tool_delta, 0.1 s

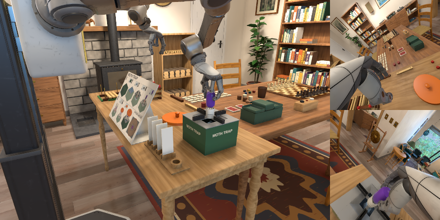R 195 263 885, 0 100 1, 68 0 -73, 31, tips 14 24 134, 26 71 135, 7 72 135, -11 44 67. L -47 105 1259, 0 100 0, -76 0 -65, 47, tips 13 -19 134, 25 -82 135, 6 -82 135, -11 -44 71. Base. Camera 487, -1 34 94, 100 2 0

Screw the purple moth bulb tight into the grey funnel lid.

R499499501500500557485t501510498i499494498m500494498r500500497 L500500500500500500501t500500500i500499500m500500500r500500500
